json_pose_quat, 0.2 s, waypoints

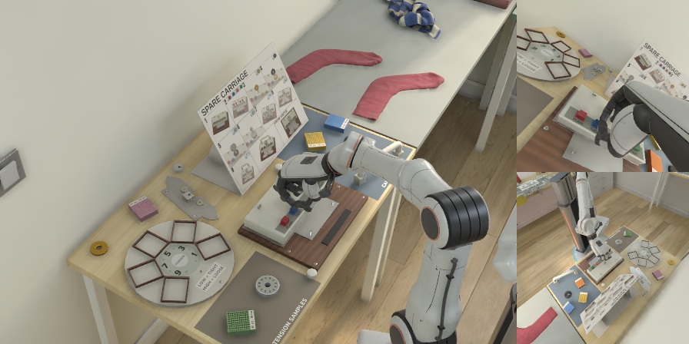R 392 -381 71, 3 -1 -100, 92 -40 4, 0, tips 24 57 155, 27 75 158, 9 61 106, -14 57 94, -30 55 84. Base. Camera 277 847 1391, 12 -71 -70, -98 -19 1
{"arm": {"position": [0.392, -0.381, 0.071], "rotation": [0.014, 0.836, 0.548, 0.011], "gripper": 0.000, "thumb": [0.024, 0.057, 0.155], "index": [0.027, 0.075, 0.158], "middle": [0.009, 0.061, 0.106], "ring": [-0.014, 0.057, 0.094], "little": [-0.030, 0.055, 0.084]}, "base": [0.000, 0.000, 0.000]}

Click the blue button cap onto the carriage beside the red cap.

{"arm": {"position": [0.392, -0.381, 0.063], "thumb": [0.024, 0.058, 0.153], "index": [0.027, 0.071, 0.156], "middle": [0.009, 0.061, 0.102], "ring": [-0.014, 0.057, 0.090], "little": [-0.029, 0.056, 0.080]}}
